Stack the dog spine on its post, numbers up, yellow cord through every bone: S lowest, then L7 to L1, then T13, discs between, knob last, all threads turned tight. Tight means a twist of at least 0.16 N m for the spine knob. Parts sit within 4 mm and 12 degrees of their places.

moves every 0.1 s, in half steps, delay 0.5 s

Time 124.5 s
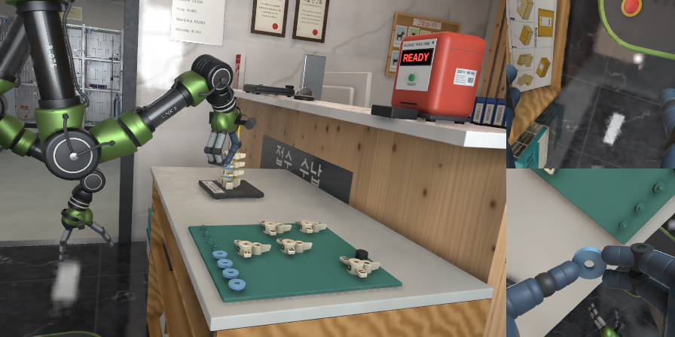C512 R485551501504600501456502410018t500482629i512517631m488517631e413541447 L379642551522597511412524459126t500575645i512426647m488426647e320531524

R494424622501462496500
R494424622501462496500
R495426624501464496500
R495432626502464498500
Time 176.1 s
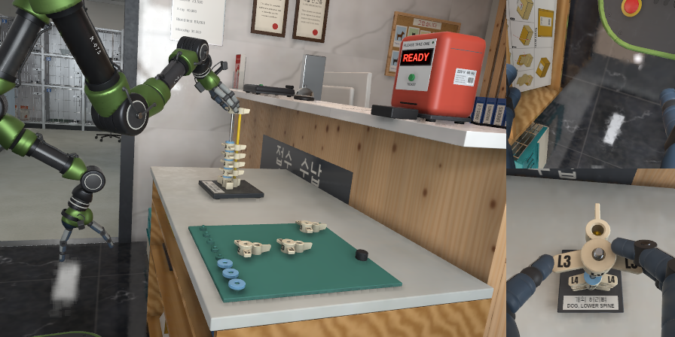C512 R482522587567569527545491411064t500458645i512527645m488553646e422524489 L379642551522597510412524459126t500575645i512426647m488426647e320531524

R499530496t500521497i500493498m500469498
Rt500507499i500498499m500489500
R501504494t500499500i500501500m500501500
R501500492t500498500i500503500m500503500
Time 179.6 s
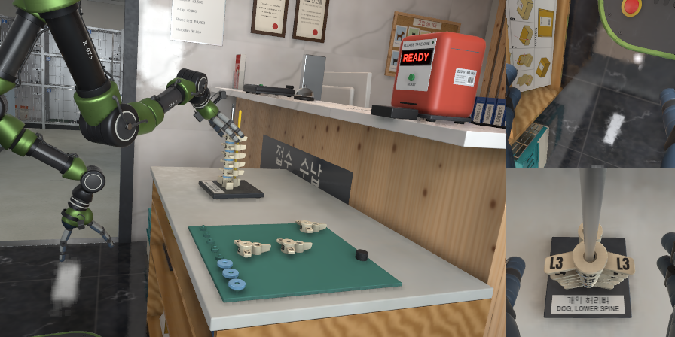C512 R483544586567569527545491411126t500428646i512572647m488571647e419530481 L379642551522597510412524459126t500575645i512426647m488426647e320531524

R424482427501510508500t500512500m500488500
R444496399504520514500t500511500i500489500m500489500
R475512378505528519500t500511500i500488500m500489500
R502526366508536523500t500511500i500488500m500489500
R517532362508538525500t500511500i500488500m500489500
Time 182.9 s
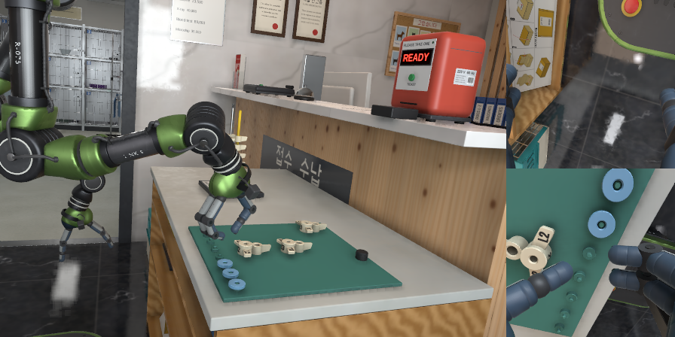C512 R492578441500600501427501432029t500476629i512523631m488523631e396542439 L379642551522597510412524459126t500575645i512426647m488426647e320531524

hold
hold
hold
R498498502
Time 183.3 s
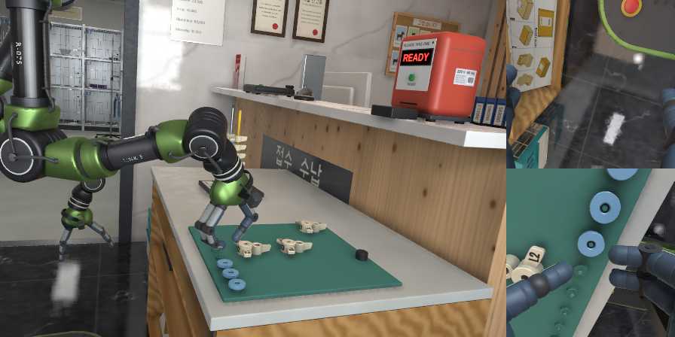C512 R493579437500600500427500432029t500476629i512523631m488523631e397542439 L379642551522597511412524459126t500575645i512426647m488426647e320531524

hold
R498500502
R500500502
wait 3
R500518498
R499536496
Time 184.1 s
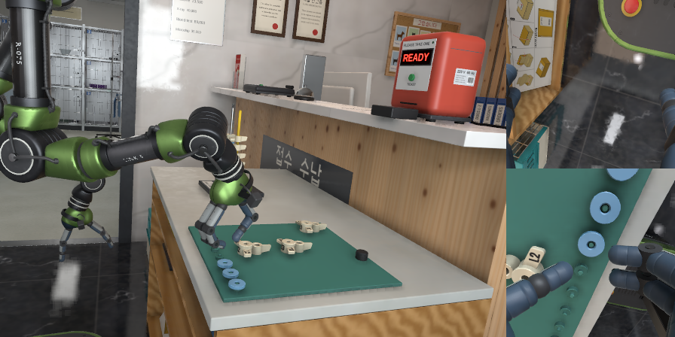C512 R493579437500600500427500432029t500476629i512523631m488523631e397542439 L379642551522597511412524459126t500575645i512426647m488426647e320531524

R499550494
R499550496
R500542498
R498530500
R498518500
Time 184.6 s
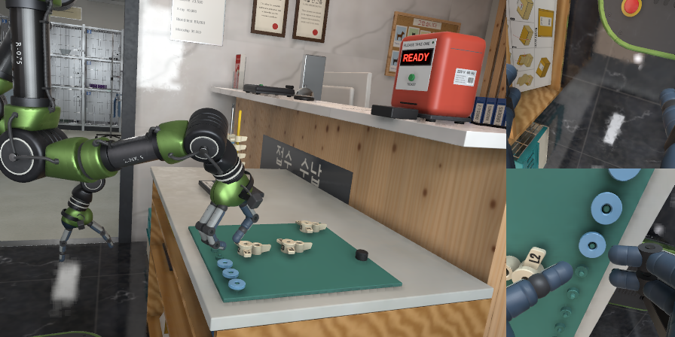C512 R493580437500600500427500432029t500476629i512523631m488523631e397542439 L379642551522597511412524459126t500575645i512426647m488426647e320531524

hold
hold
Rt500504500i500496500m500496500
Rt500505500i500495500m500495500
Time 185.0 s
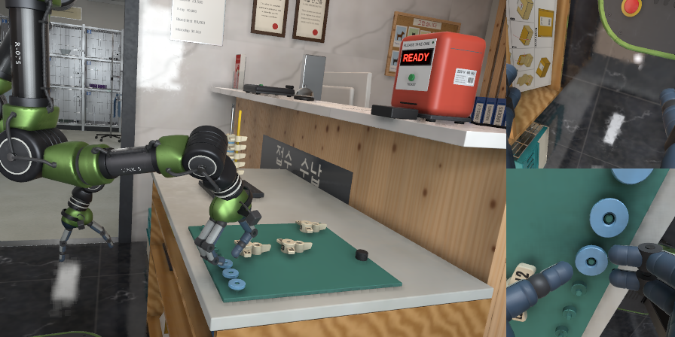C512 R493588436500600500427500432029t500476629i512523631m488523631e396542440 L379642551522597511412524459126t500575645i512426647m488426647e320531524

Rt500505500i500495500m500495500
Rt500505500i500495500m500495500
Rt500499500i500495500m500500499
Rt500499500i500495500m500500499
Rt500501499i500500499m500498499
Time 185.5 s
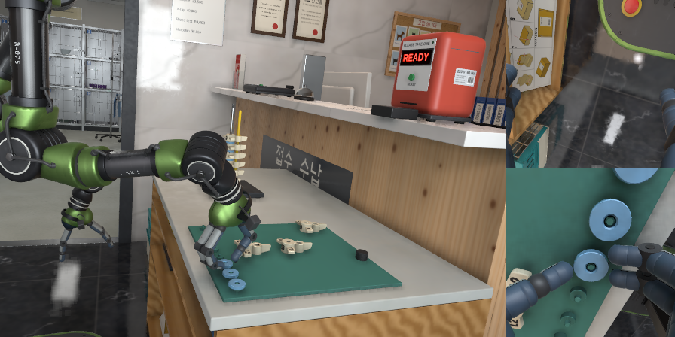C512 R493590436500600500427500432029t500476629i512523631m488523631e396542440 L379642551522597511412524459126t500575645i512426647m488426647e320531524

Rt500505498i500499499m500497499
Ri500500499
Rt500503499
hold
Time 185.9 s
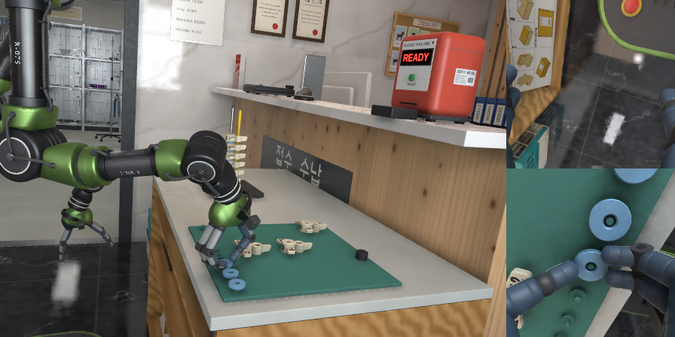C512 R493590436500600500427500432020t500481630i512517631m488519631e396542440 L379642551522597511412524459126t500575645i512426647m488426647e320531524

hold
R498486500t500502500
R498470502t500502499
R500440510500498500500i500499499m500497499
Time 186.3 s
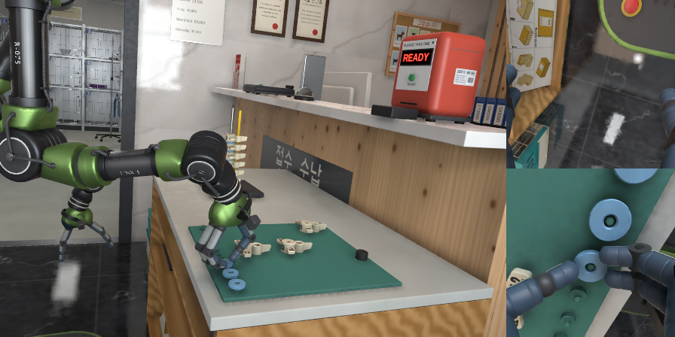C512 R493590436500600500427500432017t500482629i512515630m488518630e396542440 L379642551522597511412524459126t500575645i512426647m488426647e320531524

R500416524500494500500
R496408555500486498500t500503499
R493410588500480498500i500499500
R491420615500474498500
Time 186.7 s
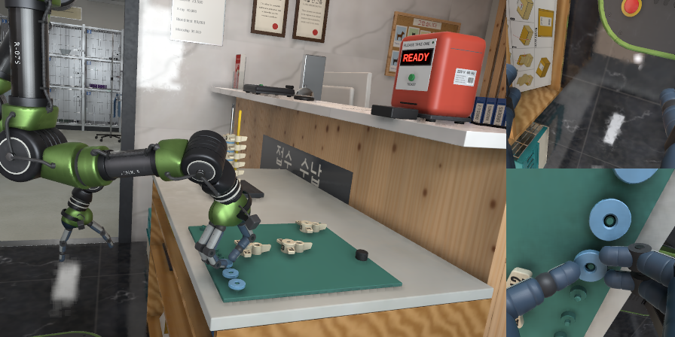C512 R493590436500600500427500432017t500483629i512515630m488518630e396542440 L379642551522597511412524459126t500575645i512426647m488426647e320531524

R491426627502470498500
R490430631502468498500
R490432633502468498500
R490432635502468498500
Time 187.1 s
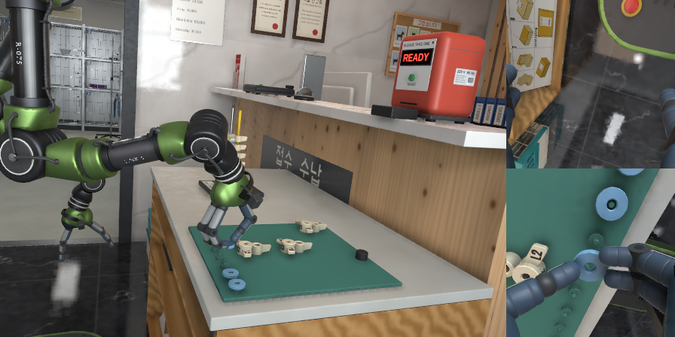C512 R493579440500600500429500430017t500483629i512515630m488518630e397542439 L379642551522597511412524459126t500575645i512426647m488426647e320531524

R490432635502468498500
R492432635502468498500
R490432635502468498500
R490432635504470497500
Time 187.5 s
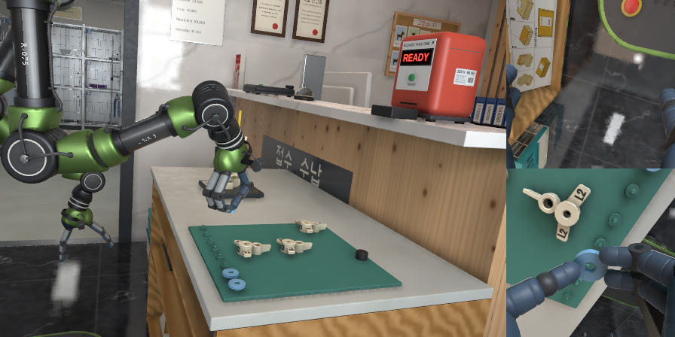C512 R492566459502600500440501420017t500483629i512515630m488518631e400542439 L379642551522597511412524459126t500575645i512426647m488426647e320531524

R490432633504470497500
R490432633502470498500
R490432633502468498500
R490432633502468498500
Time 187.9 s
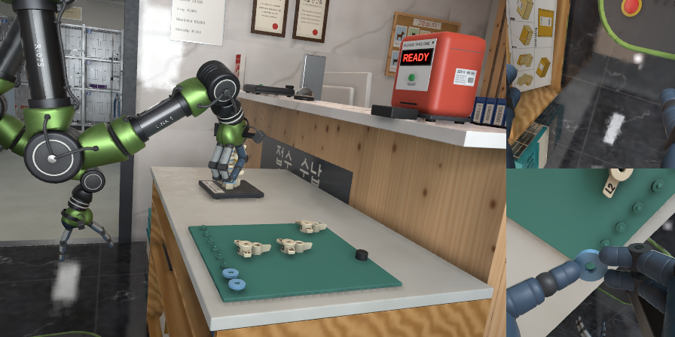C512 R491556480504600500455501411017t500483629i512515630m488518631e409542442 L379642551522597511412524459126t500575645i512426647m488426647e320531524

R490430633502468498500
R490430633501468496500
R490430633501468496500
R490430631501468496500
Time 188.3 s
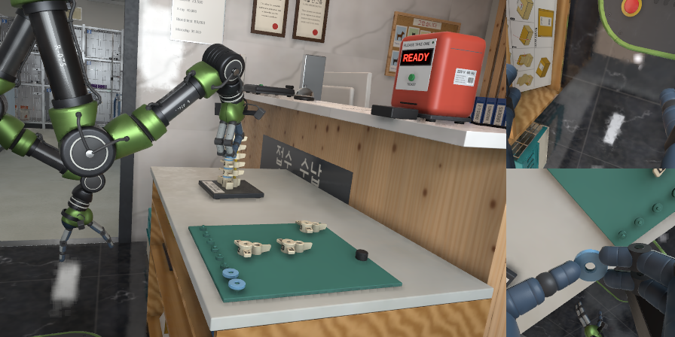C512 R489545501505600501471503404017t500483629i512515630m488518631e420539450 L379642551522597511412524459126t500575645i512426647m488426647e320531524

R490430631502470498500
R490434633502470498500
R490438635502470498500
R489446637504470497500
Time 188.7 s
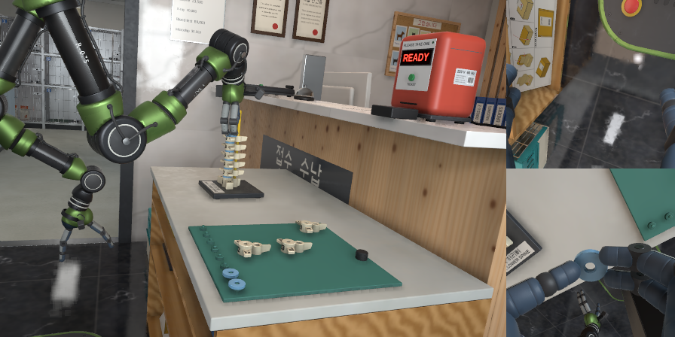C512 R488534523506600502488503401017t500483629i512515630m488518631e430534463 L379642551522597510412524459126t500575645i512426647m488426647e320531524

R489452639504472497500
R489462641504472497500
R489470637501474496500
R489482617501480496500
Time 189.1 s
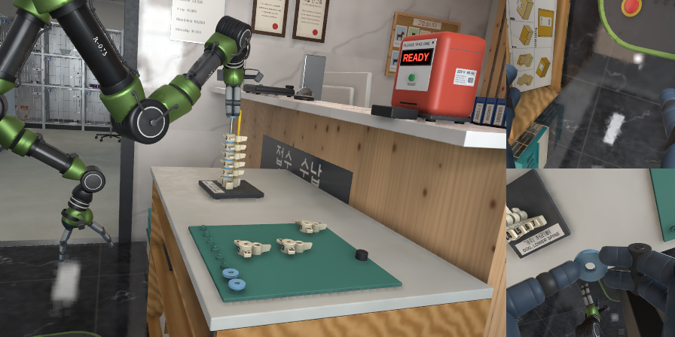C512 R487523545507600503506503400017t500483629i512515630m488518631e438524478 L379642551522597510412524459126t500575645i512426647m488426647e320531524

R492490590502484498500
R495494559
R498496537504494499500
hold
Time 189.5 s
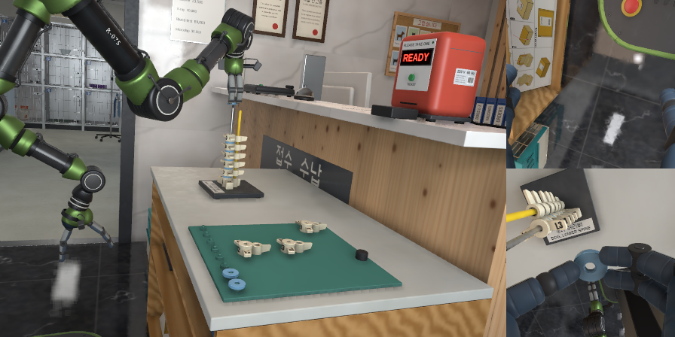C512 R485516567508600505522503402017t500483629i512515630m488518631e442512493 L379642551522597510412524459126t500575645i512426647m488426647e320531524

hold
hold
hold
Rt500504498
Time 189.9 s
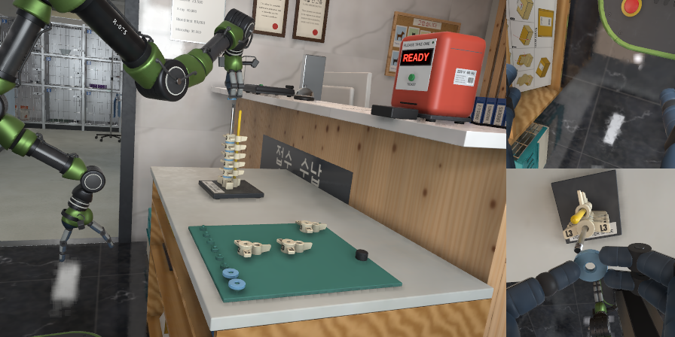C512 R484514584508599505531503405017t500483629i512515630m488518631e443502503 L379642551522597510412524459126t500575645i512426647m488426647e320531524

hold
hold
hold
R499498494
hold
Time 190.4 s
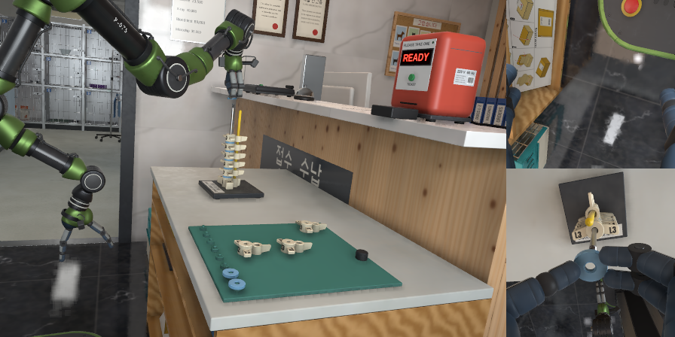C512 R484513587508599507532504405017t500483629i512515630m488518631e443501504 L379642551522597510412524459126t500575645i512426647m488426647e320531524

hold
hold
hold
R504508497
R508516499
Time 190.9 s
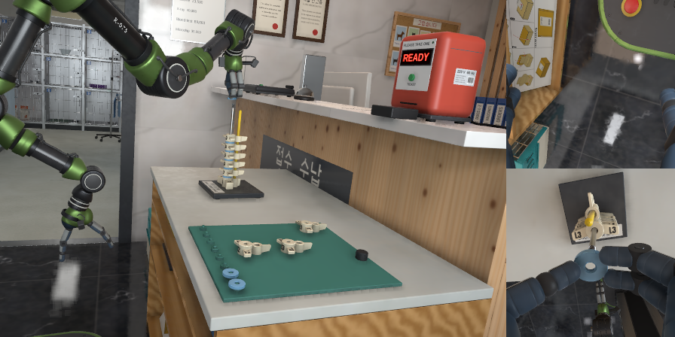C512 R484513586508599507532504405017t500483629i512515630m488518631e443501504 L379642551522597510412524458126t500575645i512426647m488426647e320531524

R508524499
R506524499
R502526500502500498500
R500530498503500495500
R497536496509498491500
R495540497512498486500
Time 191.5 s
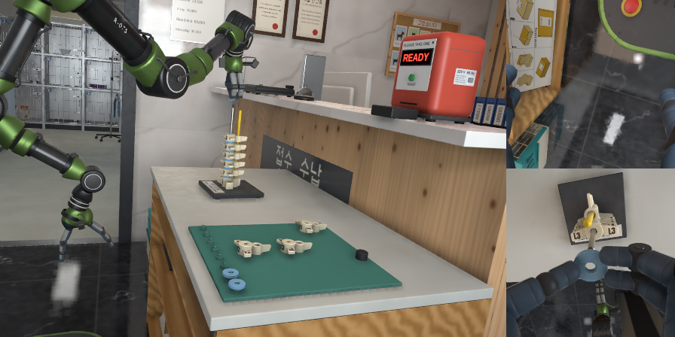C512 R485515586508599507532504405017t500483629i512515630m488518631e443501503 L379642551522597510412524459126t500575645i512426647m488426647e320531524

R495540495515498481500
R497542494517498479500
R497542494519498479500
R497546494517498479500
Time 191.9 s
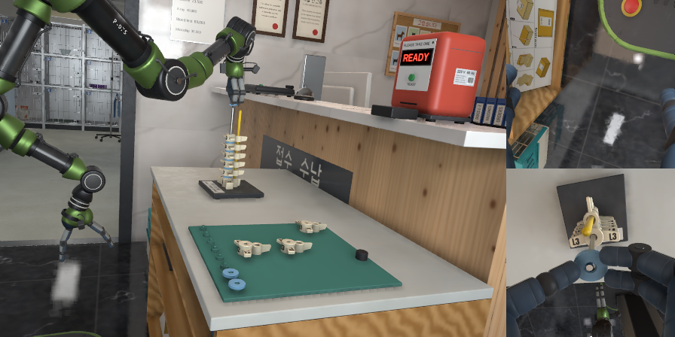C512 R485519587509599507532504406017t500483629i512515630m488518631e442503502 L379642551522597510412524459126t500575645i512426647m488426647e320531524

R497550496515498481500
R497556496512498486500
R497558496509498491500
R497552496
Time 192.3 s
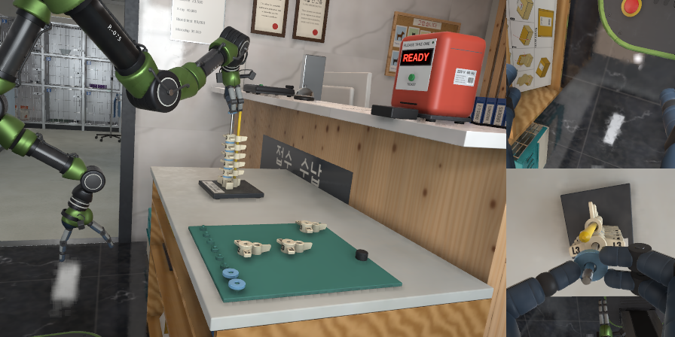C512 R485526587518597515534508406017t500483629i512515630m488518631e438511497 L379642551522597510412524458126t500575645i512426647m488426647e320531524

R497540496
R497528496t500503498i500499500m500497499
R499516496t500501499m500499500
Rt500499500i500501500m500501500
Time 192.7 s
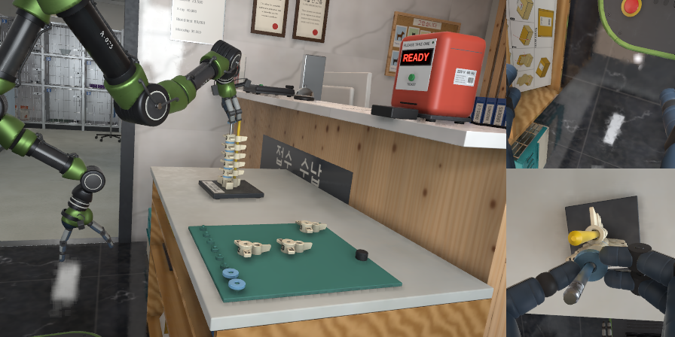C512 R485534587527593523536512408017t500483629i512515630m488518631e433518491 L379642551522597510412524458126t500575645i512426647m488426647e320531524

Rt500497500i500503500m500502500
Rt500496500i500505500m500504500
Rt500494500i500507500m500506500
Ri500506500m500504500
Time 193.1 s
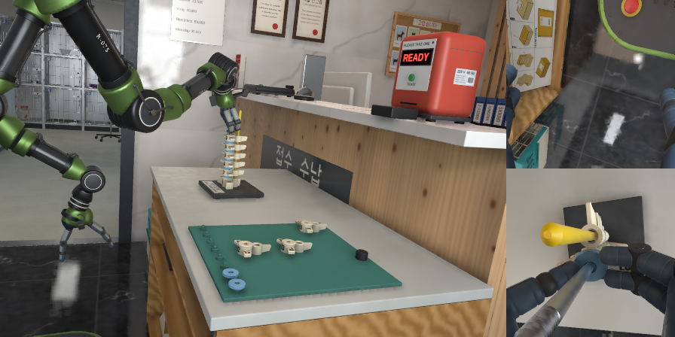C512 R485540587529592525537514408017t500483629i512515630m488518631e431522488 L379642551522597510412524458126t500575645i512426647m488426647e320531524

Rt500496501m500502500
R498496498
R498490498
R498482498
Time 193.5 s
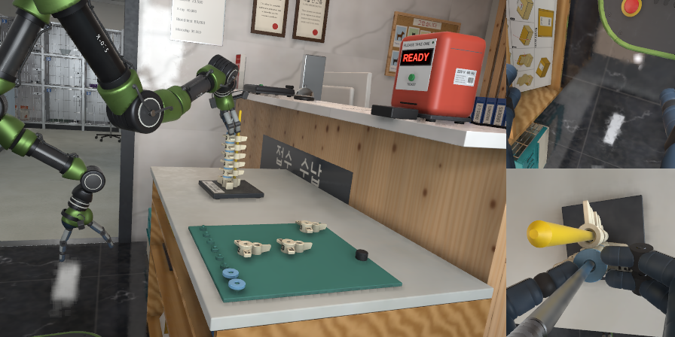C512 R485542586529592525537514408021t500481629i512517630m488520631e431522488 L379642551522597510412524459126t500575645i512426647m488426647e320531524

R498474498
R500472498
R500478498
R500486498
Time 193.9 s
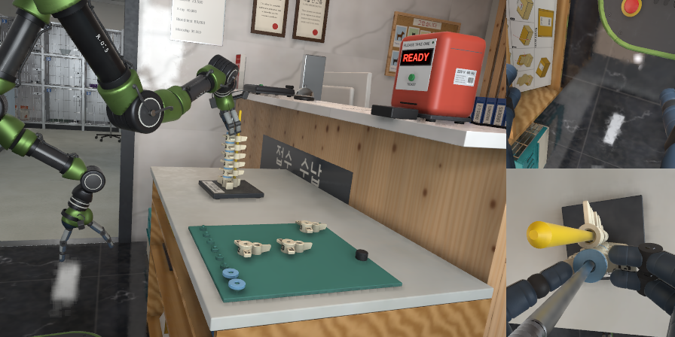C512 R485542586529592525537514408030t500476629i512523631m488524631e431522488 L379642551522597510412524459126t500575645i512426647m488426647e320531524

hold
hold
hold
hold
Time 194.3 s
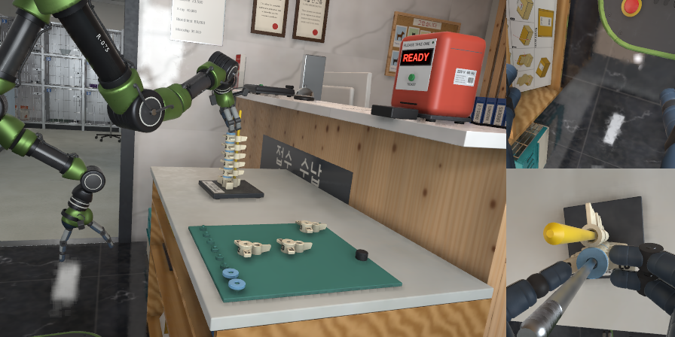C512 R485539587529592525537514408031t500475630i512523631m488524631e431521489 L379642551522597510412524459126t500575645i512426647m488426647e320531524

Rt500494506i500506506m500506506
Rt500478515i500522515m500521515
Rt500461516i500539516m500539516
Rt500460511i500543510m500543510
Rm500530502
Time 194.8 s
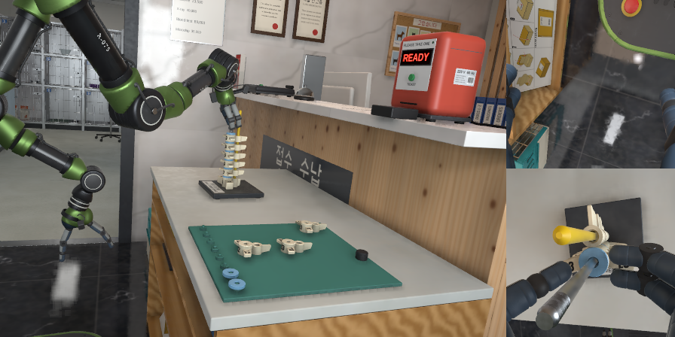C512 R485537587529592525537514408031t500475630i512523631m488524631e432521489 L379642551522597510412524459126t500575645i512426647m488426647e320531524

Rt500487500i500515499m500515499
Rt500493498i500505499m500505499
hold
R495496495
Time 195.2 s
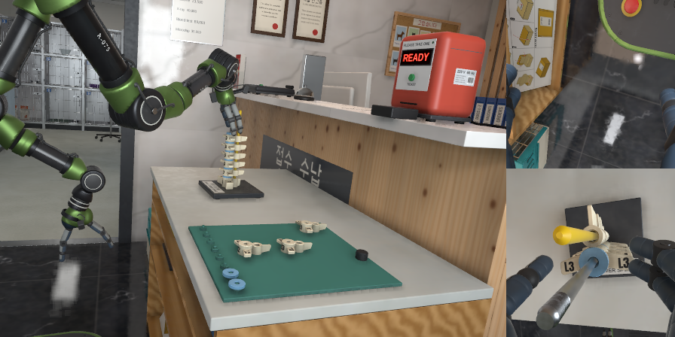C512 R485537587529592525537514408086t500448646i512551647m488551647e432521489 L379642551522597510412524459126t500575645i512426647m488426647e320531524

R476490487
R455484472t500504500i500496500m500496500
R435484445500500498500t500512500i500488500m500488500
R428488416499500496500t500512500
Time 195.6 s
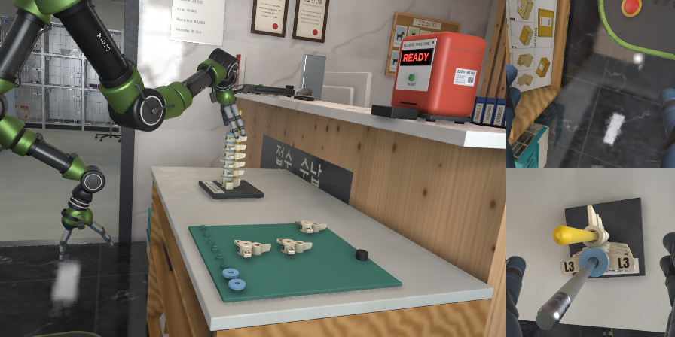C512 R485537587529592525537514408126t500427646i512573647m488574647e432521489 L379642551522597510412524459126t500575645i512426647m488426647e320531524

R453506388499500492500t500511500i500489500m500490500
R484524371498500488500t500511500i500489500m500490500
R513540360498500484500t500502500i500500499m500501500
R527546358498500484500t500508501i500495501m500494501
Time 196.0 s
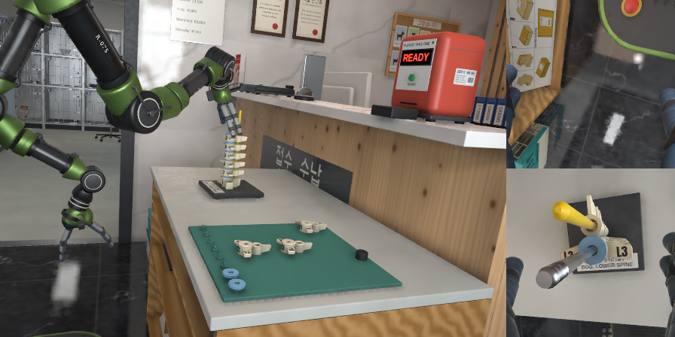C512 R481536584529592526537514408126t500427646i512571647m488572647e430522488 L379642551522597510412524459126t500575645i512426647m488426647e320531524

R529548358498500484500t500502500i500498500m500498500
R529548358498500484500t500504500i500496500m500497500
R529548356497500482500t500502499i500497499m500498499
R529548358497500482500i500497499m500498499
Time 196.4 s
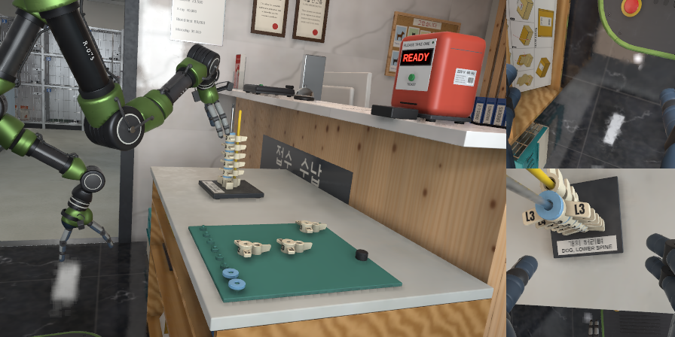C512 R475537568534591525538512408098t500442646i512557647m488558647e423531477 L379642551522597510412524459126t500575645i512426647m488426647e320531524

R529548358497500482500m500497500
R529548358497500482500t500506500i500496500m500497500
R529548358497500482500t500499500i500500501m500498500
R529548358497500482500t500499500i500501500
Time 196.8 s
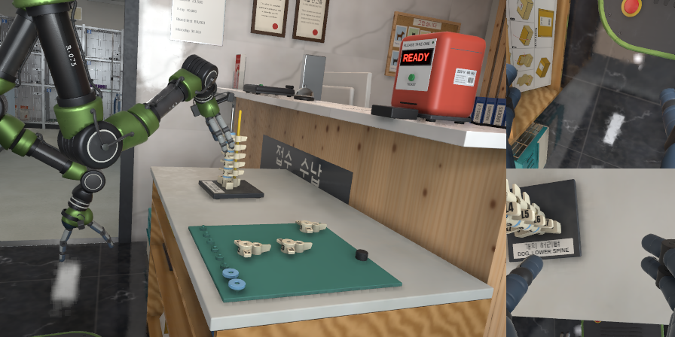C512 R480545545541588525539508408092t500446646i512554647m488556647e416538459 L379642551522597510412524459126t500575645i512426647m488426647e320531524

R529548360497500482500
R529548360495500483500
R529548360495500483500
R529548360498500484500
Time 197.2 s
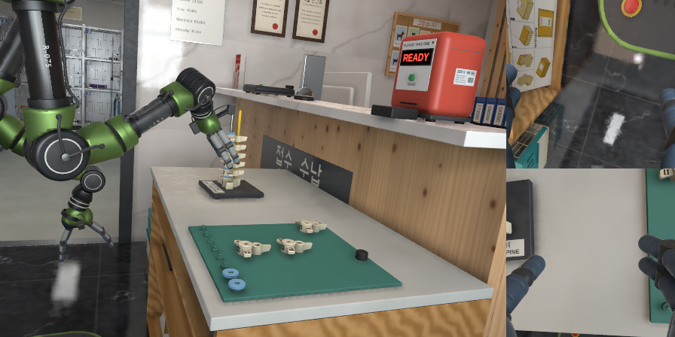C512 R485553522550583524540503408085t500449645i512551646m488553647e405542444 L379642551522597510412524459126t500575645i512426647m488426647e320531524

R529550360498500484500
R529550360498500484500
R529552360498502486500
R530550366498502488500
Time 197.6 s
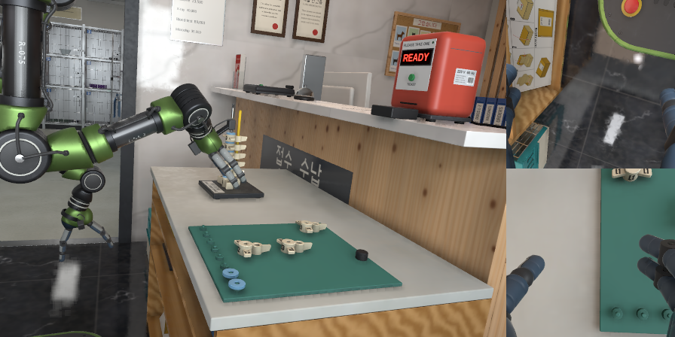C512 R491560500557578524540498409088t500447645i512552646m488552647e393542436 L379642551522597510412524459126t500575645i512426647m488426647e320531524

R525544385
R521534410
R513524439
R508514462
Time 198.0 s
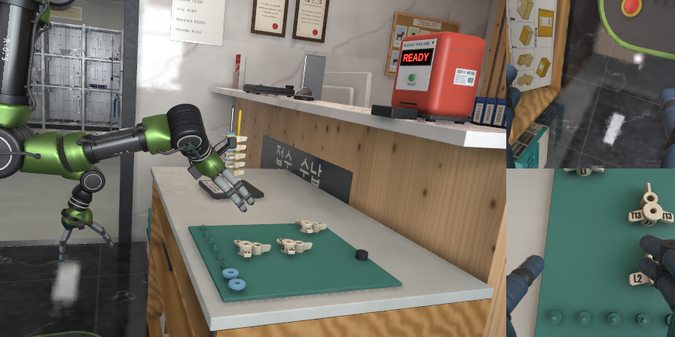C512 R495567480563574524541495409088t500447645i512552646m488552647e384541436 L379642551522597510412524459126t500575645i512426647m488426647e320531524

hold
hold
hold
hold
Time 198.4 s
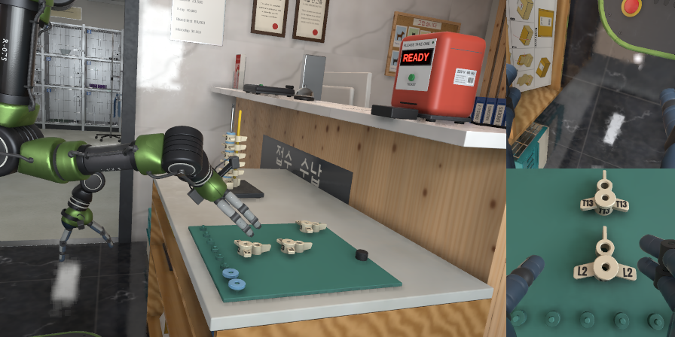C512 R500575459567571523540492409088t500447645i512552646m488552647e384541441 L379642551522597510412524459126t500575645i512426647m488426647e320531524

R500500500
hold
R500500502
hold
R500500502
